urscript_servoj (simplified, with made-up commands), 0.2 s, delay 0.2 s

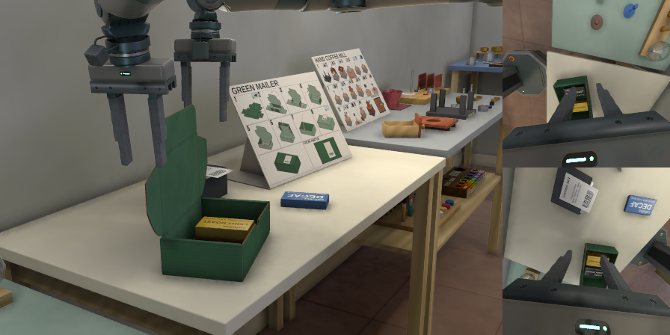R joints 86 16 -88 62 93 -85 -54, 747 -70 1027, -3 13 -99, -99 -17 1, 70. L joints 96 42 -106 85 101 -72 -40, 689 268 1021, 2 -14 -99, 99 17 0, 50. Torso joints 804. Base. Camera 130 1098 1278, 38 -88 -27, -92 -40 -2
right: servoj([1.5079, 0.2768, -1.5378, 1.0759, 1.6245, -1.4766, -0.9483])
right: rq_move(116)
left: servoj([1.6723, 0.7288, -1.8471, 1.4854, 1.7567, -1.2535, -0.6899])
left: rq_move(155)
set_torso([0.804])
set_base([0.000, 0.000, 0.0000])

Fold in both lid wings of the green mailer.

right: servoj([1.4988, 0.2801, -1.5374, 1.0814, 1.6151, -1.4626, -0.9537])
left: servoj([1.6724, 0.7287, -1.8476, 1.4866, 1.7553, -1.2525, -0.6871])
set_base([0.000, 0.000, -0.0001])
